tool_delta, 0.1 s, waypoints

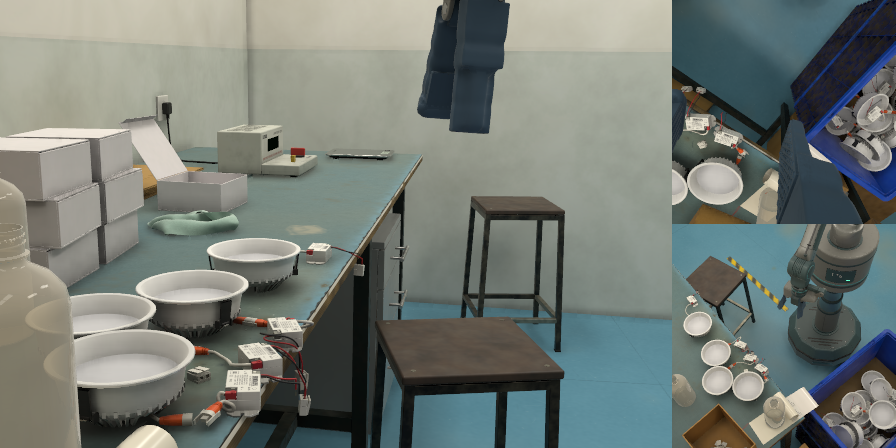R 111 46 633, -7 100 -6, 20 -5 -98, 72. Camera 325, 0 21 98, 100 -1 0

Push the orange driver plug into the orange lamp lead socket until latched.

R460494490497488549500
